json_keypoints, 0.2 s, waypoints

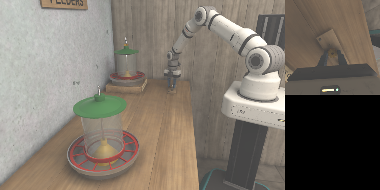R -255 -556 809, -1 -1 -100, 1 100 -1, 31. Base. Camera 1032 21 1296, -78 -51 -37, -54 84 -1
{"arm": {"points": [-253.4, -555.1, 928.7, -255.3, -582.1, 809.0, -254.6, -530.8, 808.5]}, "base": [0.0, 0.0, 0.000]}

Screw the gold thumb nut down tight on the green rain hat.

{"arm": {"points": [-253.6, -555.1, 948.5, -255.4, -577.4, 828.7, -254.9, -535.6, 828.3]}, "base": [0.1, 0.0, 0.000]}
